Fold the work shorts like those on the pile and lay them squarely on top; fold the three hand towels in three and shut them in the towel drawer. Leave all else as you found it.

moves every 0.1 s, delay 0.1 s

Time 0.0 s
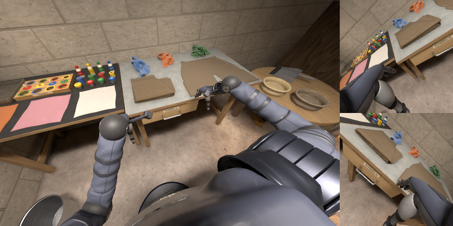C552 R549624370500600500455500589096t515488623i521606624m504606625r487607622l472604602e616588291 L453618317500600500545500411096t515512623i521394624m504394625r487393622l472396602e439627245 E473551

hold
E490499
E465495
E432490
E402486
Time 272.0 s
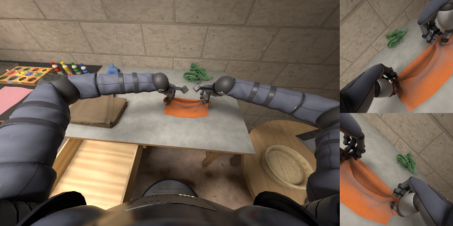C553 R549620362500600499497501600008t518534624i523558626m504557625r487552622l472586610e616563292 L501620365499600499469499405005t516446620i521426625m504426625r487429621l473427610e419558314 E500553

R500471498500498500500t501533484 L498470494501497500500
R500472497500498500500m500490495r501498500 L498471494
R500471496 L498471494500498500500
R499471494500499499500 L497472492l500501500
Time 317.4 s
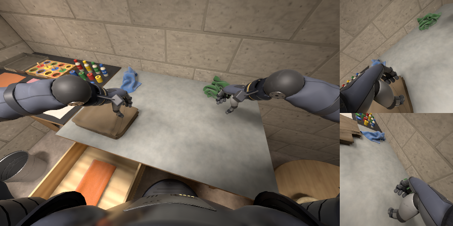C553 R560596331500600500467500594044t515518624i521576626m504577625r487576621l472579609e635555263 L453596327500600500474500404044t514483624i521424625m504424626r488423621l472421609e370548273 E500553

hold
L499500500
hold
hold
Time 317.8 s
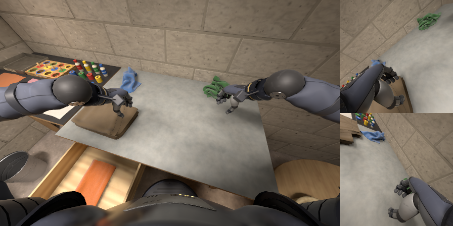C553 R560596331500600500466500594044t515518624i521576626m504577625r487576621l472579609e635555262 L453596327500600500474500404044t514483624i521424625m504424626r488423621l472421609e370548273 E500553

hold
hold
R505500504500504500500t500502500i500499500r500499500l500498500
R511500509500508500500t500506500i500496500m500499500
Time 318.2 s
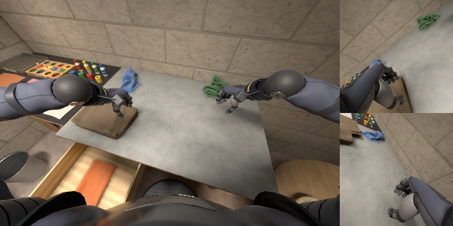C553 R560596331500600500467500594044t515518624i521576626m504577625r487576621l472579609e635555262 L453596327500600500474500404044t514483624i521424625m504424626r488423621l472421609e370548273 E500553

R517501514500511500500t500501500i500498500m500498500
R521502518500514500500t500504500i500497500
R524503522500517500500t500498500i500501500
R525503523500519500500
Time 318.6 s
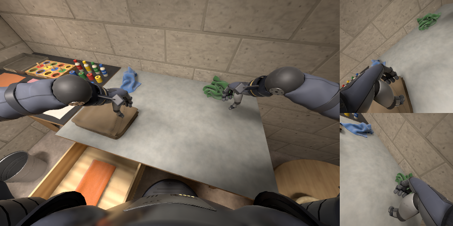C553 R568597338500600500485500599037t515522624i520573626m504575625r487576621l472577609e635555262 L453596327500600500474500404044t514483624i521424625m504424626r488423621l472421609e370548273 E500553

R526504523500519500500
R525505524500519500500
R525506524500519499500
R524507524500519499500
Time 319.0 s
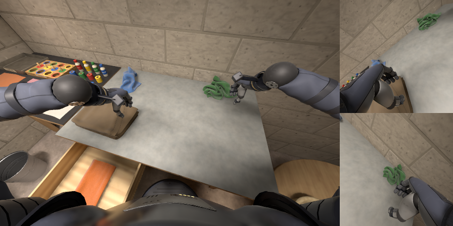C553 R579599348499600500513500599040t515519624i521575626m504575625r487576621l472577609e634556266 L453596327500600500474500404044t514483624i521424625m504424626r488423621l472421609e370548273 E500553

R523507524500519499500
R522508524500519500500
R522508524501519500500
R521508524501519499500e490500519
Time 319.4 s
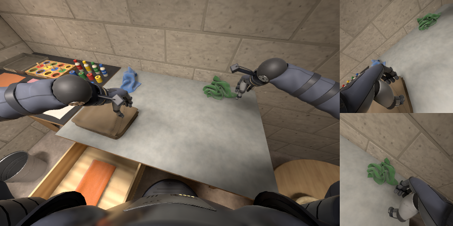C553 R590602360499600500544500590040t515519624i521575626m504575625r487576621l472577609e630558273 L453596327500600500474500404044t514483624i521424625m504424626r488423621l472421609e370548273 E500553

R520509525500519499500
R520510526500519500500
R520513525500519500500
R520514524500519499500
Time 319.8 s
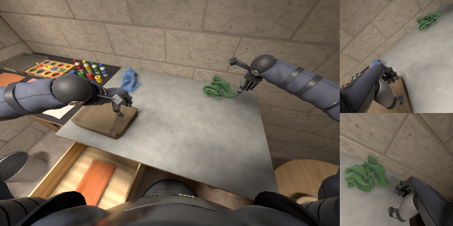C553 R599607371499600499567501574040t515519624i521575626m504575625r487576621l472577609e624559282 L453596327500600500474500404044t514483624i521424625m504424626r488423621l472421609e370548273 E500553

R519516525501518499500
R518517525501518500500
R516517524500518500500
R514516522500516499500
